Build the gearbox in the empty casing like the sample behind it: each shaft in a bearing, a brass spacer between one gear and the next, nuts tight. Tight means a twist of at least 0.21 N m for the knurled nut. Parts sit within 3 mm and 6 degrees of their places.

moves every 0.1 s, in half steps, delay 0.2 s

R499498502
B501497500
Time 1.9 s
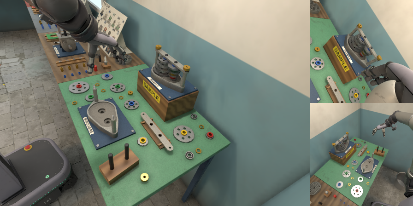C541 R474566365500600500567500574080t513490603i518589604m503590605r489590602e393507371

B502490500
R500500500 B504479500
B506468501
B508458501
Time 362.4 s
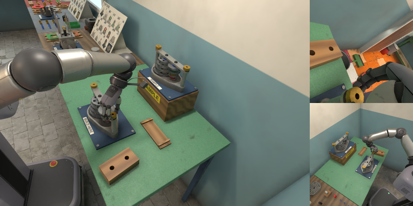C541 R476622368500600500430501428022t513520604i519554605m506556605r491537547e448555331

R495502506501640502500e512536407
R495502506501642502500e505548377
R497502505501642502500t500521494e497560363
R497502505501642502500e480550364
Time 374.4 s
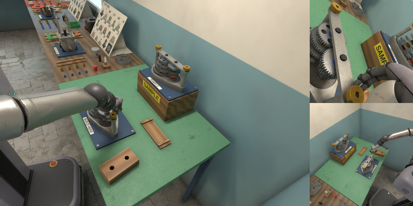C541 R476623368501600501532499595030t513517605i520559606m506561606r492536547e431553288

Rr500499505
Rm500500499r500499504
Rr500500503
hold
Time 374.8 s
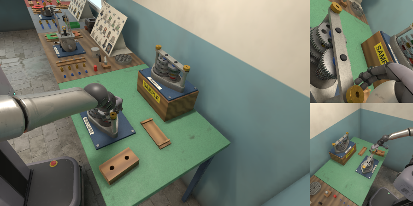C541 R476623368501600501532499595036t513515605i520563606m506564606r492534553e431553288

hold
hold
R499500502500486500500
R499500502500460500500
R498500501498426501500
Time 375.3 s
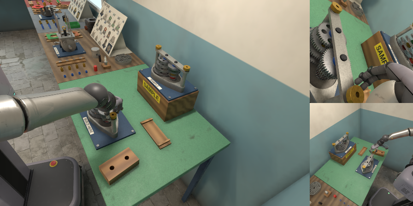C541 R475623369501600500528499596036t513515605i520563605m506563605r492534555e432554288

R500498500498396501500
R500498500500376500500
R499498502502364501500
R499498502502360501500
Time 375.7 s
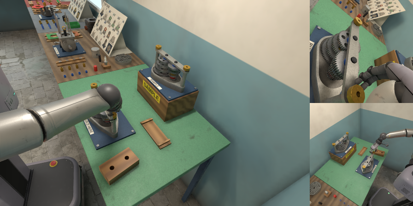C541 R476623368500600499479501598036t513515605i520563605m506563605r492534555e439564289

R499498502502360501500
R499498502500360500500
R497500503500360500500
R499500502500360500500
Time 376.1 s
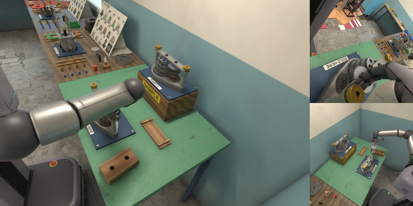C541 R476623368500600501415500552036t513515605i520563605m506563605r492534555e449568305

R498498501498362501500
R498498501498362499500
R498498501498362499500e497470572
R499498502499360498500e481440568
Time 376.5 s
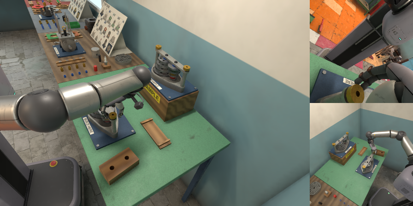C541 R476623368499600501403499474036t513515605i520563605m506563605r492534555e453568321

R499496502498360499500e463412565
R498496501498360499500e456410547
R498496499498362499500
R499498498500362500500
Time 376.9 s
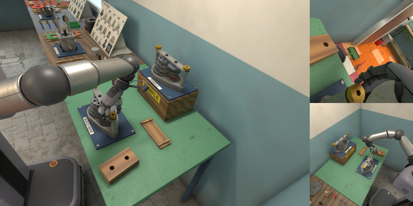C541 R476623369500600500452500412036t513515605i520563605m506563605r492534555e449557331

R499498498500362500500
R498498501500362500500
R496498501500362500500
R497498503500362500500
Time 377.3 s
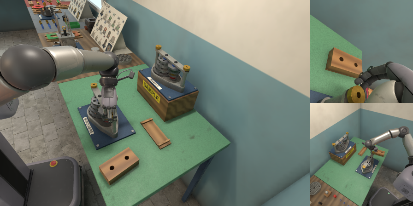C541 R476623368500600500531500405036t513515605i520563605m506563605r492534555e444549327

R497498503500362500500
R499498502499362498500
R496498501499362498500
R496498501500360500500
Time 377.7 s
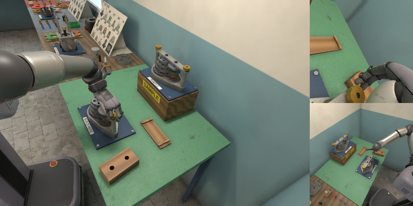C541 R476623369500600500590500457036t513515605i520563605m506563605r492534555e440548311

R496498501500360500500
R498498501500370500500
R500498500501390498500
R501498502501420498500
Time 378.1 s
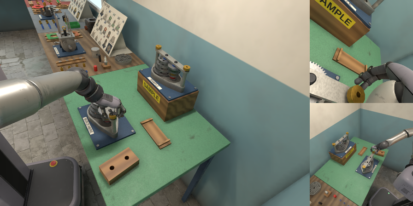C541 R475623369499600500594501535036t513515605i520563605m506563605r492534555e435555291

R501498502501454498500
hold
hold
hold
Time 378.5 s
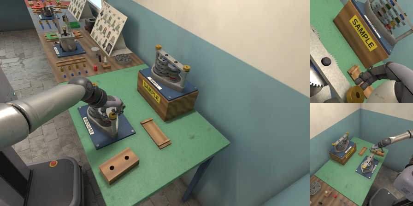C541 R476623369501600500575499566036t513515605i520563605m506563605r492534555e433559285

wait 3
Rt500506500i500494500m500495500
hold
Ri500494500
Rt500505500i500494500m500495500
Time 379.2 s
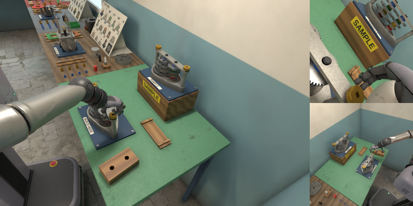C541 R476623369501600500575499566031t513517605i520561606m506561605r492534555e433559285

Rt500500499i500494500m500495500
Rt500502499i499498499m499500500
Rt501509498i499496499m500498499r500500499
Rt501518496i498493498m500495498r500500498
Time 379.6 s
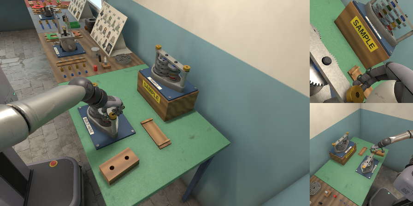C541 R476623369501600500575499566025t513519605i521556606m506557606r492534555e433559285

Rt502522494i499490497m500491497
Rr500500498
Ri498488497m499490497r500500498
Ri498489497r500500498
Rt501521494r500500498
Rr500500498
